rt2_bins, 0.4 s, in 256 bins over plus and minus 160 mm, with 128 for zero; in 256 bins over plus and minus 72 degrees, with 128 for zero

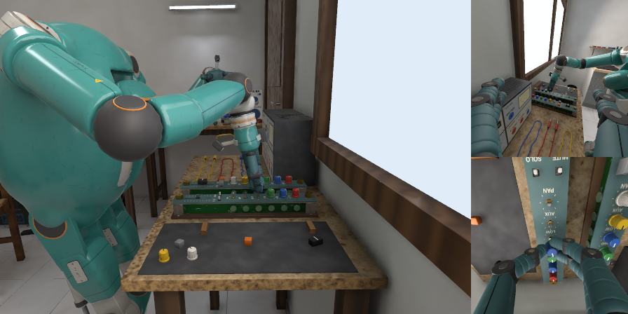R 469 -153 76, 21 0 -98, 0 100 0, 6, tips 0 -12 145, 12 8 146, -12 15 146. L 368 293 339, 29 -96 -7, -96 -29 4, 126, tips 0 75 145, 12 -74 147, -12 -74 147. Base. Camera 425 -809 314, -1 97 -25, 100 1 -2

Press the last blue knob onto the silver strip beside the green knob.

0 127 128 125 129 127 115 255 128 134 125 128 123 126 128 122 126 128 128 128 128 128 128 0 128 128 128 128 128 128 128 128 128 128 128 128
